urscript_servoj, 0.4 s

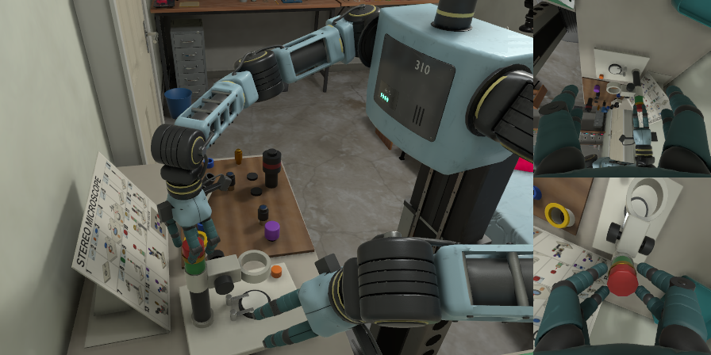R joints 76 0 -78 52 -109 90 122, 555 11 255, 0 0 -100, -32 95 0, 37, tips 19 -26 131, 19 27 131, -19 26 131, -19 -26 131. L joints 116 80 -121 107 -57 67 25, 444 275 347, 6 -54 -84, 99 11 0, 112, tips 19 66 131, 19 -66 131, -19 -66 131, -19 66 131. Torso joints 857. Base. Camera 623 567 811, -29 -75 -59, -93 36 1
servoj([1.3215, -0.0003, -1.3580, 0.9063, -1.8946, 1.5773, 2.1273]) # right
rq_move(170) # right
set_thumb([0.019, -0.026, 0.131]) # right
set_index([0.019, 0.027, 0.131]) # right
set_middle([-0.019, 0.026, 0.131]) # right
set_ring([-0.019, -0.026, 0.131]) # right
servoj([2.0258, 1.3886, -2.1068, 1.8725, -1.0015, 1.1760, 0.4417]) # left
rq_move(0) # left
set_thumb([0.019, 0.066, 0.131]) # left
set_index([0.019, -0.066, 0.131]) # left
set_middle([-0.019, -0.066, 0.131]) # left
set_ring([-0.019, 0.066, 0.131]) # left
set_torso([0.857])
set_base([0.000, 0.000, 0.0000])

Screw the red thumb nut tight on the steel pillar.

servoj([1.3553, 0.0030, -1.4259, 0.9011, -1.8298, 1.5504, 1.0585]) # right
set_middle([-0.019, 0.027, 0.131]) # right
set_ring([-0.019, -0.027, 0.131]) # right
servoj([2.0252, 1.3864, -2.1069, 1.8705, -1.0005, 1.1755, 0.4413]) # left
set_base([0.000, 0.000, -0.0003])
